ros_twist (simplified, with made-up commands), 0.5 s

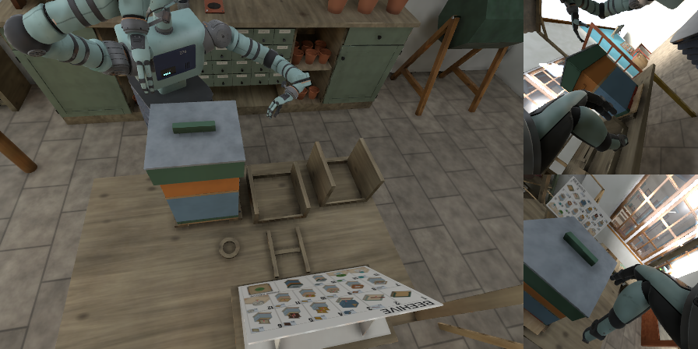R 443 -205 513, 2 -1 -100, 86 -51 2, 81, tips 13 -11 103, 20 89 104, 5 90 105. L 487 262 174, 8 -47 -88, -14 87 -48, 37, tips 12 -14 104, 20 -64 105, 5 -64 105. Base. Camera 1113 -382 985, -40 40 -82, 62 78 8

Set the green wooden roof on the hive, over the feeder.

right_twist: {linear: {x: -0.007, y: -0.002, z: -0.005}, angular: {x: 0.00, y: 0.00, z: 0.00}}
right_gripper: {position: 0.081}
right_thumb: {thumb_x: 0.000, thumb_y: 0.000, thumb_z: 0.000}
right_index: {index_x: 0.000, index_y: 0.000, index_z: 0.000}
right_middle: {middle_x: 0.000, middle_y: 0.000, middle_z: 0.000}
left_twist: {linear: {x: 0.000, y: 0.000, z: 0.000}, angular: {x: 0.00, y: 0.00, z: 0.00}}
left_gripper: {position: 0.037}
left_thumb: {thumb_x: 0.000, thumb_y: 0.000, thumb_z: 0.000}
left_index: {index_x: 0.000, index_y: 0.000, index_z: 0.000}
left_middle: {middle_x: 0.000, middle_y: 0.000, middle_z: 0.000}
cmd_vel: {linear: {x: 0.000, y: 0.000}, angular: {z: 0.000}}
